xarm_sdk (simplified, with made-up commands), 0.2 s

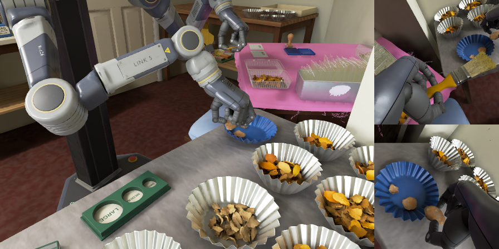R 551 -13 55, 0 0 -100, 96 27 0, 14, tips 18 26 106, 18 66 108, 7 44 67, -10 42 60, -21 40 54. L 414 240 165, -1 -26 -97, -100 5 0, 4, tips 18 -33 106, 18 -59 107, 6 -45 62, -10 -43 56, -22 -42 51. Base. Camera 787 -550 405, -49 71 -51, 83 56 -2
right.set_servo_cartesian([551.5, -12.5, 54.6, 179.8, 0.1, 105.9])
right.set_gripper_position(124)
right.move_thumb(17.7, 26.3, 106.4)
right.move_index(17.5, 66.4, 107.9)
right.move_middle(6.5, 44.1, 67.5)
right.move_ring(-10.1, 41.5, 59.6)
right.move_little(-21.2, 40.1, 54.2)
left.set_servo_cartesian([414.5, 240.4, 164.6, -179.9, -15.1, -93.0])
left.set_gripper_position(34)
left.move_thumb(18.0, -33.2, 106.2)
left.move_index(18.3, -58.8, 107.4)
left.move_middle(6.3, -45.4, 62.4)
left.move_ring(-9.9, -43.0, 55.6)
left.move_little(-22.0, -42.1, 50.6)
base.move(0.0, 0.0, 0.0)

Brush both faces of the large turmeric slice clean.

right.set_servo_cartesian([533.1, -61.3, 50.1, 179.9, 0.1, 112.9])
right.set_gripper_position(93)
right.move_thumb(17.2, 27.7, 105.4)
right.move_index(18.2, 61.9, 105.6)
right.move_middle(6.5, 44.1, 67.6)
right.move_ring(-10.1, 41.5, 60.6)
right.move_little(-21.5, 40.8, 53.7)
left.set_servo_cartesian([414.5, 240.6, 164.7, -179.9, -15.1, -92.9])
left.set_gripper_position(0)
left.move_thumb(17.9, -38.9, 103.4)
left.move_index(19.3, -52.7, 104.3)
left.move_middle(6.4, -44.6, 63.1)
left.move_ring(-10.1, -43.3, 55.5)
left.move_little(-21.3, -41.2, 51.2)
base.move(-0.1, 0.0, 0.0)
